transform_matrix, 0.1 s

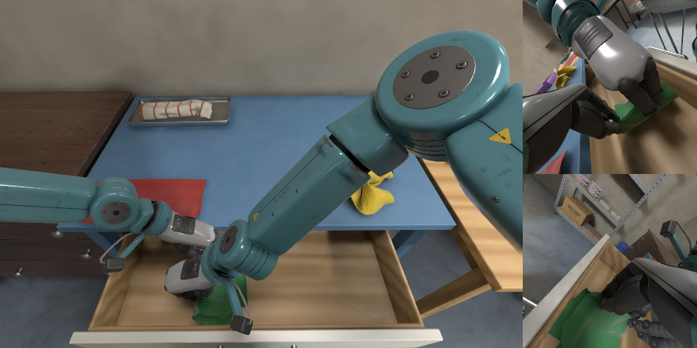R 325 132 748, 0 4 -100, 7 100 4, 1, tips 14 33 126, 20 50 125, 5 49 127. L 405 126 748, 0 -3 -100, -8 100 -3, 0, tips 15 -38 125, 23 -51 126, 3 -50 126. Base. Head 0 49. Camera 184 0 1269, 66 0 -75, 0 -100 0
right matrix: -0.997 0.071 0.003 0.325 0.071 0.997 0.036 0.132 -0.001 0.037 -0.999 0.748; gripper: 0.001; thumb: 0.014 0.033 0.126; index: 0.020 0.050 0.125; middle: 0.005 0.049 0.127
left matrix: -0.997 -0.077 0.001 0.405 -0.077 0.996 -0.035 0.126 0.002 -0.035 -0.999 0.748; gripper: 0.000; thumb: 0.015 -0.038 0.125; index: 0.023 -0.051 0.126; middle: 0.003 -0.050 0.126
base: 0.000 0.000 0.000
head: 0.002 0.850

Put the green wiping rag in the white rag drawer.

right matrix: -0.997 0.072 0.005 0.325 0.072 0.997 0.038 0.149 -0.002 0.038 -0.999 0.736; gripper: 0.000; thumb: 0.017 0.053 0.119; index: 0.020 0.040 0.121; middle: 0.005 0.041 0.123
left matrix: -0.997 -0.076 0.001 0.405 -0.076 0.997 -0.033 0.144 0.002 -0.033 -0.999 0.735; thumb: 0.017 -0.056 0.118; index: 0.020 -0.039 0.121; middle: 0.004 -0.044 0.123
